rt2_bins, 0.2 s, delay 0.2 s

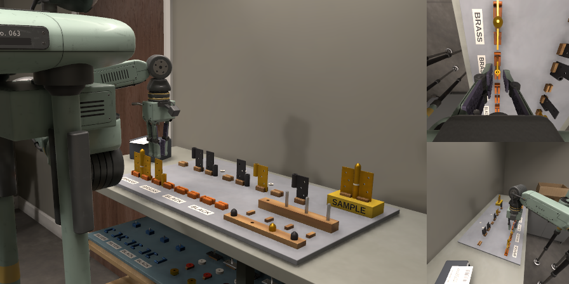R 587 183 120, 0 0 -100, 99 -10 0, 21. Base. Camera -294 -798 425, 74 64 -21, 66 -75 2

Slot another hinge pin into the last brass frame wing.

0 132 95 130 128 128 128 210 128 128 128
